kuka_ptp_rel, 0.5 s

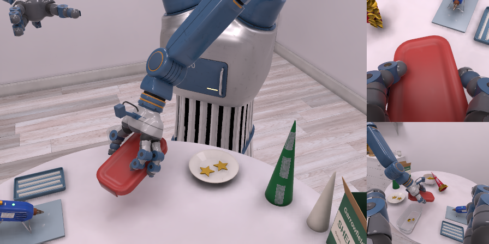R joints 42 38 6 96 66 78 -54, 505 -277 350, 46 89 -7, 89 -46 1, 115, tips 0 -72 116, 15 70 117, -15 70 117. L joints 3 69 17 91 47 -30 9, 631 14 112, 63 -14 -76, -30 -95 -7, 78, tips 0 51 116, 15 -37 117, -16 -62 116. Torso joints 234. Camera 1118 373 623, -74 -34 -58, -42 91 0

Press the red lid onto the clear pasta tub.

L: PTP_REL {A1 -7.99, A2 4.21, A3 2.54, A4 1.06, A5 9.33, A6 -22.10, A7 13.01}
L: GRIP(64.9)
L: SET_thumb({thumb_x 0.0, thumb_y 3.6, thumb_z 0.7})
L: SET_index({index_x 0.0, index_y -1.5, index_z -0.1})
L: SET_middle({middle_x 0.2, middle_y -2.0, middle_z 0.0})
